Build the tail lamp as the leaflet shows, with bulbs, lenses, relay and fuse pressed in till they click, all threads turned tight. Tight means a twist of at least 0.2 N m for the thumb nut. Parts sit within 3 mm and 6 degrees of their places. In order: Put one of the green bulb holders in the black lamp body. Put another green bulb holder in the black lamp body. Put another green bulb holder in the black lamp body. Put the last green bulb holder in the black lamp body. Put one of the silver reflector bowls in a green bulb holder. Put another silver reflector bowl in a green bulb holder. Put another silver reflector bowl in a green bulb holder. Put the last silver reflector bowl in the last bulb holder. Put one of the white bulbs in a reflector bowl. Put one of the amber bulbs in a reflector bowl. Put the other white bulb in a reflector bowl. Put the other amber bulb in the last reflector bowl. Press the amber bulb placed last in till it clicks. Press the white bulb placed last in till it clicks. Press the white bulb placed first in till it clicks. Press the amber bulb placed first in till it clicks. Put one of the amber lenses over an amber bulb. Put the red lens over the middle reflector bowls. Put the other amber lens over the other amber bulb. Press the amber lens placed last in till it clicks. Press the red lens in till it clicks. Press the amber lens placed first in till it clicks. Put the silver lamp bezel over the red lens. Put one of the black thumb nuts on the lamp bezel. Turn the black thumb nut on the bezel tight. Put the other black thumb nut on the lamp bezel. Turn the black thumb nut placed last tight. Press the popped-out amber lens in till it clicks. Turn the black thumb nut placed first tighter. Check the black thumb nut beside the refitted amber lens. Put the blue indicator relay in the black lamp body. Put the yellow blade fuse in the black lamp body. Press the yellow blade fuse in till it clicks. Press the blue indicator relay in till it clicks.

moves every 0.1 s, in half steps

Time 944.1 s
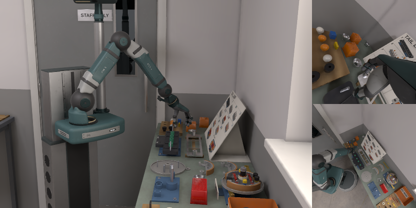C513 R536642722500600499590500543059t515510625i524583626m506584626e454525680

R573506571502496500500
R566510564502496500500
R556512556
R536516537
R519518519500498498500
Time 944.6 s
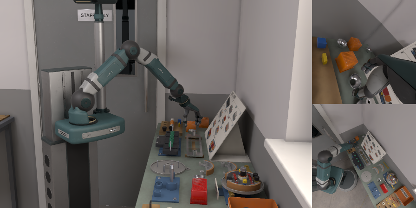C513 R550646735499600500589501545059t515510625i524583626m506584626e465536688

hold
R502504502
hold
hold
R498508500
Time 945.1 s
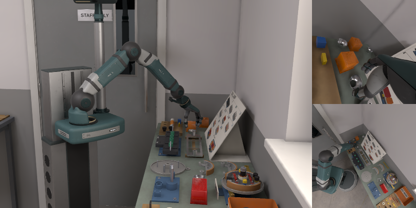C513 R551647736500600500589500545059t515510625i524583626m506584626e466538689

R498518500
R500530500
R500536500
R500532500
R498524500
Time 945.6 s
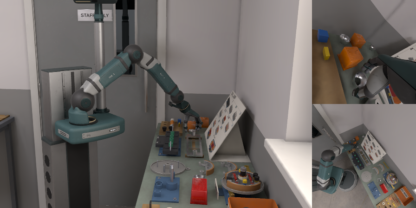C513 R551654736500600500589500545059t515510625i524583626m506584626e469541690

R500512500
hold
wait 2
Rt500506500i500495500m500495500
hold
Rm500495500
